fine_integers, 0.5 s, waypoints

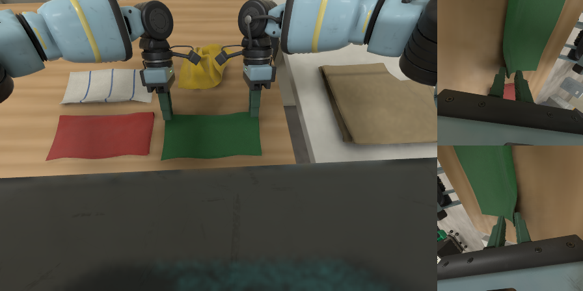R 468 -113 852, -55 -1 -83, 83 0 -55, 18. L 469 117 854, -56 0 -83, -83 0 56, 18. Base. Head -3 66. Camera 167 -3 1303, 41 -2 -91, -5 -100 0
46767,-11259,85216,-18850,-18939,5799,1823,46865,11744,85422,18832,-18816,-5739,1821,0,0,0,-500,11492

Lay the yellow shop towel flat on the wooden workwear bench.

48994,-11257,90319,-18848,-18943,5822,1823,48970,11671,90483,18826,-18817,-5768,1821,0,-1,0,-498,11488
